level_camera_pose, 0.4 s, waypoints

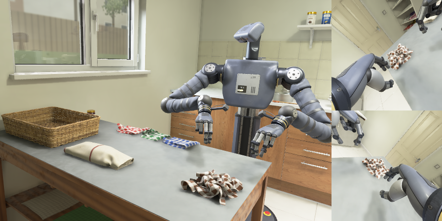R 198 353 1065, -4 93 -35, -12 -36 -93, 37, tips 15 21 125, 23 73 125, 6 73 125, -10 40 66, -21 39 59. L 384 354 942, -28 93 -22, 73 36 58, 37, tips 15 -21 124, 24 -73 125, 7 -73 125, -10 -41 66, -21 -39 59. Base. Camera 463, 1 21 98, 100 -4 0
R550588516496593465488464407037t500500500i500500500m500500500r500500500l500500500 L596589486472593478573536558037t500500500i500500500m500500500r500500500l500500500 B500500500

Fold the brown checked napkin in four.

R537603501506581442507442419034t501501500i500498500m500499499r500501500 L589603471450581470570558541034t500499501i500501501m500501501r500501500l501500500
